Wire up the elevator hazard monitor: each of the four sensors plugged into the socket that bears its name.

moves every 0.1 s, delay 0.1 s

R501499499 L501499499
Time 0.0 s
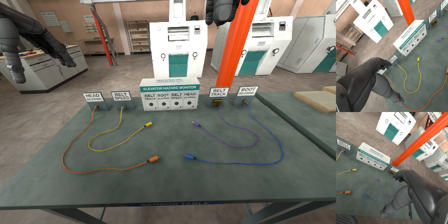C537 R519500301500600500523500597096t515488623i521606624m504606625r487607622l472604602e577488248 L429520322500600500476500403096t515512623i521394624m504394625r487393622l472396602e379529271 E514529

B501497500
B502490501
B504480503
B506469505
B509460506
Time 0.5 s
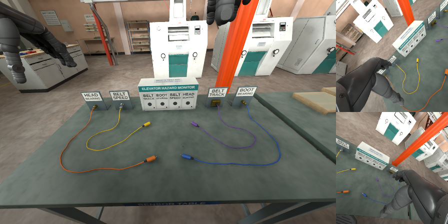C537 R519500301501600500524500597096t515488623i521606624m504606625r487607622l472604602e578488248 L430521322501600500476500403096t515512623i521394624m504394625r487393622l472396602e379529271 E514529

B511452507
B512445508
B513440508
B514436509
B514434509
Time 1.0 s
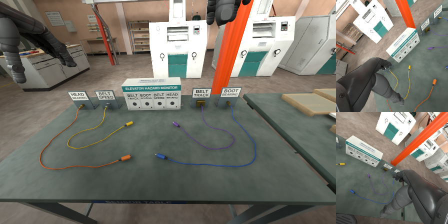C537 R519500301500600500523500597096t515488623i521606624m504606625r487607622l472604602e575488248 L429520322500600500476500403096t515512623i521394624m504394625r487393622l472396602e376529271 E514529

B514432510
B514434509
B514436509
B513440509
B512445508
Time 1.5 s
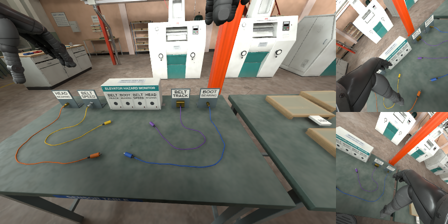C537 R518500301500600500523500597096t515488623i521606624m504606625r487607622l472604602e573488248 L429520322500600500476500403096t515512623i521394624m504394625r487393622l472396602e375530271 E514529

B510452507
B509461505
B507470504
B504480503
B502491502
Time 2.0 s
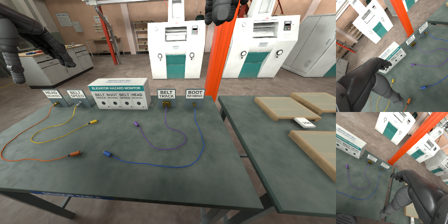C537 R518500301500600500523500597096t515488623i521606624m504606625r487607622l472604602e575488248 L429520322500600500476500403096t515512623i521394624m504394625r487393622l472396602e376530271 E514529

hold
hold
hold
hold
hold
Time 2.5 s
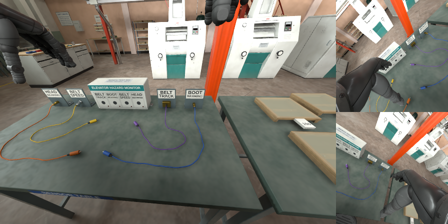C537 R518500301500600500523500597096t515488623i521606624m504606625r487607622l472604602e577488248 L429521322501600500476500403096t515512623i521394624m504394625r487393622l472396602e379530271 E514529

R512506499500502500500t500504501i500497501m500496500r500496500l500497502 L497508505500497500500t500497501i500503501m500504500r500504500l500503502
R519514501500504500500t500509501i500491501m500491500r500491500l500493504 L489519511500494500500t500491501i500509501m500509500r500510500l500507504e494518502
R531523503500506500500t500511501i500489501m500488500r500488500l500491504 L481532519500490500500t500488501i500511501m500512500r500512500l500509504
R539528504500508501500t500513500i500488500m500488500r500488500l501491504 L478538524501487500500t500488500i500512500m500512500r500512500l501509504
R545531503500509501500t500512500i500489500m500488500r500488500l501492503 L477542527501486500500t500489500i500511500m500512500r500512500l501508503
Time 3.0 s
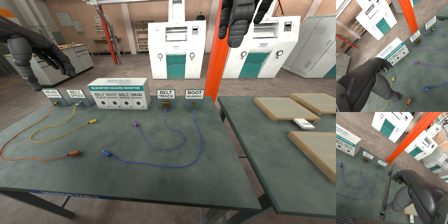C537 R527506302500600500529500596081t515499624i521595626m504595625r488595622l472596607e584490248 L424530328500600500486500401081t515501625i521405626m504405625r488405622l472404607e377535271 E514529

R546531502500509500500t500512500i500489500m500488500r500488500l500491502e537516492 L477543527501486500500t500488500i500511500m500512500r500512500l500509502
R546532502500509500500t500513500i500489500m500488500r500488500l500488501e535517490 L476544526501486500500t500487500i500511500m500512500r500512500l500512501
R545532502500510500500t500512500i500489500m500488500r500488500l500487500 L474544526501485500500t500489500i500511500m500512500r500512500l500513500
R545532503500510500500t500510500i500488500m500488500r500488500l500488500 L475543526501486500500t500490500i500512500m500512500r500512500l500512500
R545532503500509500500t500509500i500489500m500490500r500493500l500494500 L476543527502486500500t500491500i500511500m500510500r500507500l500506500
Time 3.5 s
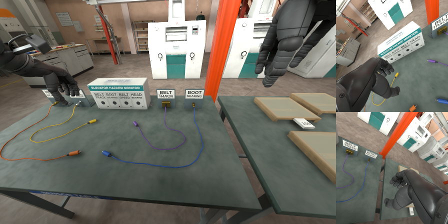C537 R549523304499600500545500589043t515518624i521576626m504576625r488576622l473578609e602499244 L411552342501600501511501401044t515483624i521424626m504424625r488424622l473422609e372547267 E514529

R546532503501509500500t500502500i500494500m500495500r500495500l500495500 L476544527502486500500t500492500i500506500m500505500r500505500l500505500
R546532502501509500500t500503500i500497500m500497500r500497500l500496500e528523487 L476543527501486500500t500497500i500503500m500503500r500503500l500504500
R545531502500509500500t500503499i500497499e525522486 L475543526501486500500i500502500m500501500
R545532503500509500500t501517495i500490497m500495498e524523486 L475543526501485500500t501492498i500506499m500503499
R545532503500510500500t500502500i500499500m500499500e522524487 L476543526501485500500t500498500i500500499m500501500
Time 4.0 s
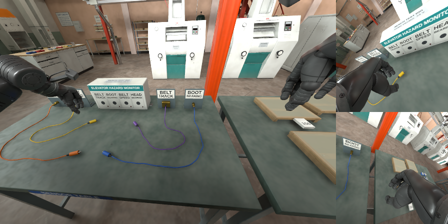C537 R571539305499600501558500582026t515526624i521566625m504568625r488568622l472570609e617511238 L398574355501600503534502406028t515475624i521433626m504432625r488432622l472430609e371553266 E514529

R545532503500510500500t501510498i500495499m500497499e521525486 L478540526502486500500i500498500
R545532502500509500500t499493502i500505501m500502501e520526486 L482532521502489500500
R543530502501509500500e517524486 L487522514501492500500
R534523501501507500500i500505501 L495509506
R524516500500505500500 L498503501
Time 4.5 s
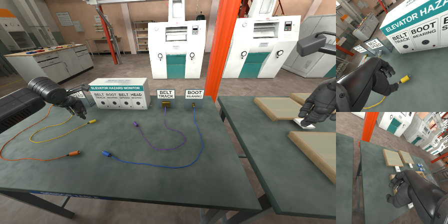C537 R593555307498600502570500571024t515528624i521566625m504567625r488568622l472570609e627523231 L389591366501600504551503414026t515473625i521432625m504433625r488432622l472430609e372553269 E514529

R512507500
R505502499
hold
L501499499
R500499499
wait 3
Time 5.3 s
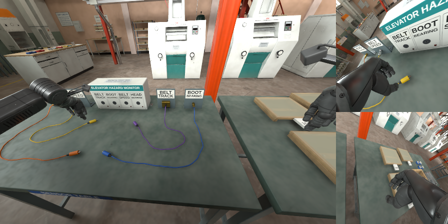C537 R597558308499600501572500569026t515526624i521567625m504567625r488568622l472570609e629527230 L389591366500600504551503414026t515473625i521432625m504433625r488432622l472430609e372554269 E514529

hold
R501498498 L500497498
hold
hold
L501498499
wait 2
L502506500
L504514502
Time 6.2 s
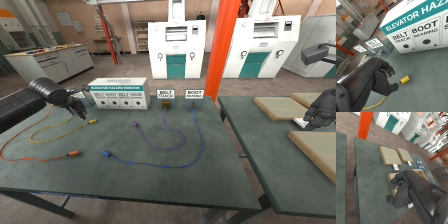C537 R597558307499600501572500569026t515526624i521567625m504567625r488568622l472570609e629527229 L389591366500600504551503414026t515473625i521432625m504433625r488432622l472430609e372554269 E514529

L506521503
L506522503
L503519501
L501515500
L501510499
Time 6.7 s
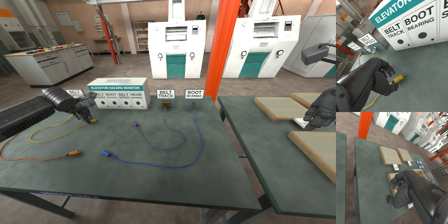C538 R597558307499600501572500569026t515526624i521567625m504567625r488568622l472570609e629527229 L390601367500600504551503414026t515473625i521432625m504433625r488432622l472430609e372554270 E514529

L501506499
L501502499
hold
hold
Lt500497500i500503500m500503500r500503500l500503500
Lt500495500i500505500m500505500r500505500l500505500
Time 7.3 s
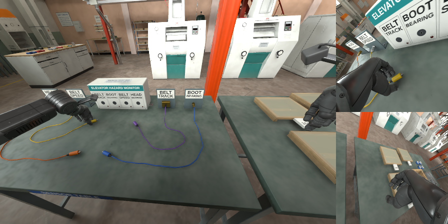C537 R597558307499600501572500569026t515526624i521567625m504567625r488568622l472570609e629527230 L390603368501600504551503414025t515473624i521432625m504433625r488432622l472430609e372555271 E514529

Li500505500m500505500r500505500l500505500
Lt500494500i500505500m500505500r500505500l500505500
Lt500494500i500505500m500505500r500505500l500505500
Lt500494500i500506500m500505500r500505500l500505500
Lt500493500i500506500m500505500r500505500l500505500
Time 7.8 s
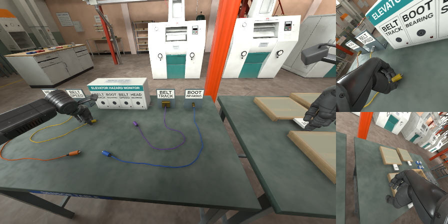C537 R597558307499600501572500569026t515526624i521567625m504567625r488568622l472570609e629527230 L391603368501600504551503414013t515469625i521440626m504441626r488440622l472439609e372555271 E514529

Lt500498499i500501499m500505500r500505500l500505500
Lt501494498i500504498m500501499r500507500l500506500
Lt501485495i499508497m500502498
Lt502476492i499512496m500504497
Lt503472490i499515495m500506497
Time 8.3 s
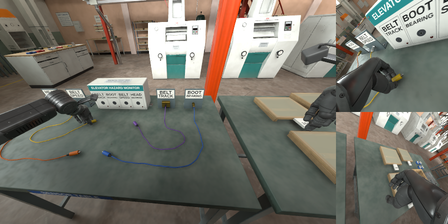C537 R597558307499600501572500569026t515526624i521567625m504567625r488568622l472570609e629527230 L391603368501600504551503414010t515468625i521442626m504444625r487448622l472447609e372555271 E514529

L499499499
L500491499
L501481500500498500500e500494501
R500499499 L510475500500494498500l501501500e503490508
L518476500498488496500e508486515
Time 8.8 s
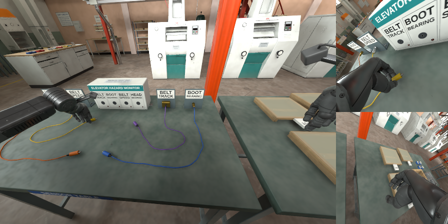C537 R597558308499600501572500569026t515526624i521567625m504567625r488568622l472570609e630527229 L391600368501600504553503415008t515465625i521441626m504444625r487448622l472447609e373555271 E514529

Re499499500 L525484499497484495500e512485521
L527489501496482495500
L528493500496481494500
L528493500496481494500
L528495499496482494500
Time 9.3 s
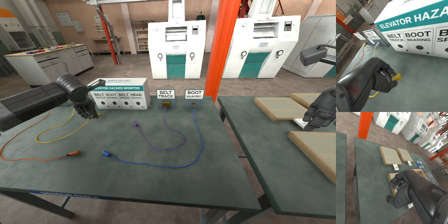C537 R597558308499600501572500569026t515526624i521567625m504567625r488568622l472570609e629526229 L403593368510600500575493434008t515465625i521441626m504444625r487448622l473448609e378547280 E514529

L528496500496482494500
L528497500496481494500
L528497500496481494500
L527499499496482494500e519491518
L527500500497482494500e519491517
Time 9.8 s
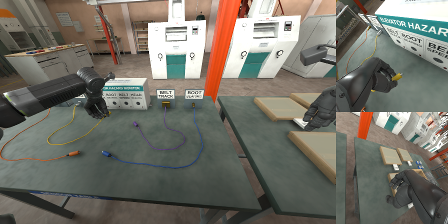C537 R597558308499600501572500569026t515526624i521567625m504567625r488568622l472570609e629526229 L418592368520598498590480462008t515465625i521441626m504444625r487448622l473448609e387543291 E514529

L527500500497482494500
L526502499496482494500
L521502499497486495500
L514501499498490497500
L507499500499495498500
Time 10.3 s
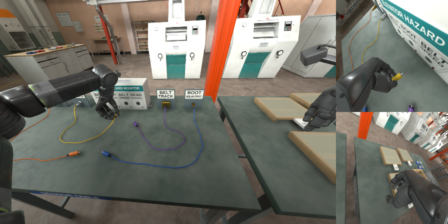C537 R597558307499600501572500569026t515526624i521567625m504567625r488568622l472570609e629526229 L430593368530596500595471489008t515465625i521441626m504444625r487448622l473448609e396540299 E514529

L502499499
L500499499
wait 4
L500499499
hold
hold
L501499509501500500500
L502499521
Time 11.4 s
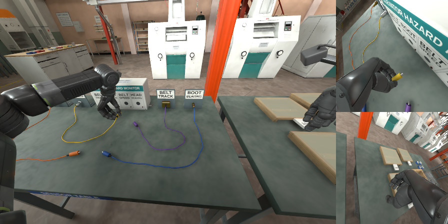C537 R597558307499600501572500569026t515526624i521567625m504567625r488568622l472570609e629526229 L431594369531595500595469492008t515465625i521441626m504444625r487448622l473448609e397541300 E514529

L503498530
L504497532501500500500
L503498529
L502498525
L501499517
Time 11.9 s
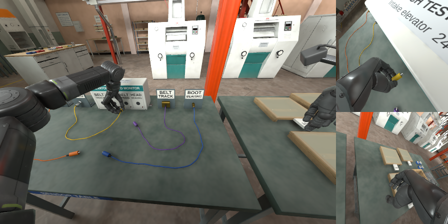C537 R597558307499600501572500569026t515526624i521567625m504567625r488568622l472570609e629526229 L432593382531595500595469492008t515465625i521441626m504444625r487448622l473448609e408541307 E514529

L501498511
L501499506
L501498505
L500499504
L500498504
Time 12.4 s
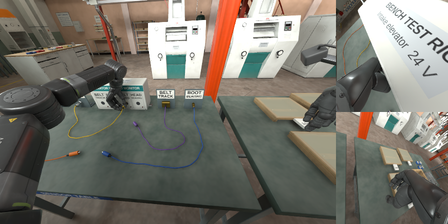C537 R597558307499600501572500569026t515526624i521567625m504567625r488568622l472570609e629526229 L433593388531595501595469492008t515465625i521441626m504444625r487448622l473448609e414542311 E514529

hold
hold
L500499501
hold
hold
